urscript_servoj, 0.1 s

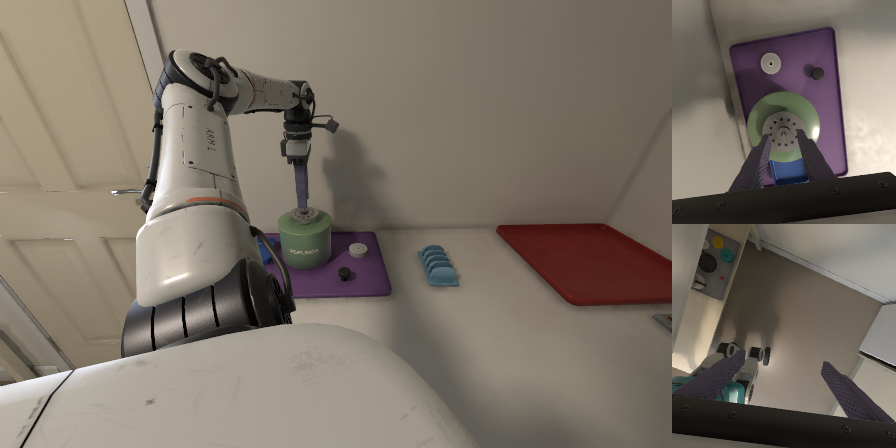R joints -11 136 37 90 -43 105 -153, 372 -334 401, 0 0 -100, 0 -100 0, 128. L joints 13 119 -47 56 -49 83 112, 204 766 196, 0 0 -100, -27 -96 0, 44. Torso joints 360. Base. Head 73 30. Camera 96 87 514, 25 83 -50, 96 -28 0
servoj([-0.1973, 2.3655, 0.6529, 1.5684, -0.7589, 1.8366, -2.6773]) # right
rq_move(0) # right
servoj([0.2289, 2.0695, -0.8237, 0.9700, -0.8507, 1.4439, 1.9490]) # left
rq_move(167) # left
set_torso([0.360])
set_base([0.000, 0.000, 0.0000])
set_head([1.2820, 0.5274])

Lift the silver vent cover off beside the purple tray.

servoj([-0.1975, 2.3663, 0.6530, 1.5682, -0.7588, 1.8367, -2.6772]) # right
servoj([0.2319, 2.0686, -0.8319, 0.9814, -0.8532, 1.4307, 1.9551]) # left
set_base([0.000, 0.000, -0.0002])
